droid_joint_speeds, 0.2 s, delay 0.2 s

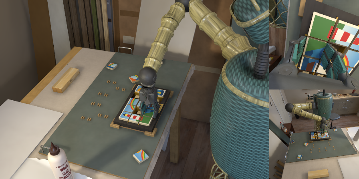R joints 113 41 58 132 -88 -66 -4, 525 -102 983, 0 0 -100, 100 1 0, 56. Torso joints 716. Base. Camera 86 961 2073, 34 -70 -63, -92 -38 -8

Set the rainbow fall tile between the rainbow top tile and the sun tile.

[0.00, -0.25, 0.15, -0.03, 0.11, -0.01, -0.30, 0.47, -0.006, 0.000, 0.000, 0.00]
